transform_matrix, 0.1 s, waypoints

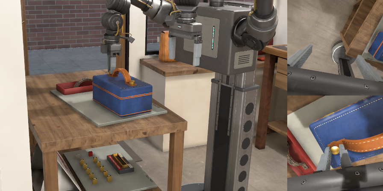R 495 -156 150, 1 0 -100, 22 98 0, 21. L 505 311 291, 0 0 -100, 0 -100 0, 110. Base. Camera 1415 1322 586, -57 -77 -30, -81 59 2
right matrix: -0.976 0.217 0.006 0.495 0.217 0.976 -0.003 -0.156 -0.007 -0.001 -1.000 0.150; gripper: 0.021
left matrix: 1.000 0.000 0.000 0.505 0.000 -1.000 -0.001 0.311 0.000 0.001 -1.000 0.291; gripper: 0.110
base: 0.000 0.000 0.000

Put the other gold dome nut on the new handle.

right matrix: -0.593 0.806 0.005 0.494 0.806 0.593 -0.003 -0.156 -0.005 0.002 -1.000 0.150; gripper: 0.012
left matrix: 1.000 0.000 0.000 0.505 0.000 -1.000 0.000 0.311 0.000 0.000 -1.000 0.292
